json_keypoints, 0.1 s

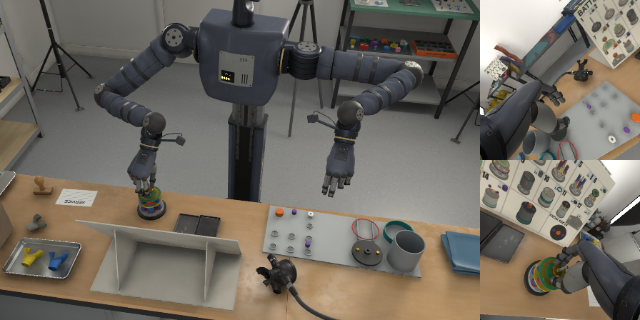R 489 -189 102, 0 -1 -100, 100 -9 0, 23, tips 15 26 125, 24 64 126, 7 64 126, -9 40 59, -21 40 54. L 440 380 234, 0 0 -100, -100 0 0, 31, tips 15 -24 125, 24 -70 126, 6 -70 125, -10 -40 66, -21 -39 59. Base. Camera 1375 335 1112, -73 -18 -66, -26 96 3
{"right": {"points": [489.2, -188.5, 222.1, 467.7, -187.3, 102.1, 510.1, -191.1, 102.0], "thumb": [15.0, 26.2, 124.6], "index": [24.3, 63.5, 126.0], "middle": [6.6, 64.0, 125.6], "ring": [-9.4, 40.2, 59.1], "little": [-21.3, 39.8, 53.6]}, "left": {"points": [439.9, 379.5, 353.9, 414.7, 379.7, 233.8, 465.5, 379.5, 233.9], "thumb": [15.4, -24.1, 124.7], "index": [24.0, -69.8, 125.7], "middle": [6.3, -70.0, 125.2], "ring": [-10.2, -40.0, 66.1], "little": [-21.1, -38.7, 59.3]}, "base": [0.0, 0.0, 0.000]}

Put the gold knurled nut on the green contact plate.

{"right": {"points": [488.6, -189.1, 222.0, 463.1, -199.2, 102.2, 512.0, -180.1, 101.7], "thumb": [15.0, 21.9, 124.6], "index": [24.3, 70.5, 126.0], "middle": [6.5, 69.7, 125.7], "ring": [-9.3, 40.2, 61.1], "little": [-21.3, 38.8, 55.6]}, "left": {"points": [440.1, 379.2, 353.9, 415.0, 379.5, 233.9, 465.4, 379.3, 233.9], "middle": [6.2, -70.0, 125.2], "ring": [-9.8, -40.7, 66.5], "little": [-20.8, -38.7, 59.3]}}
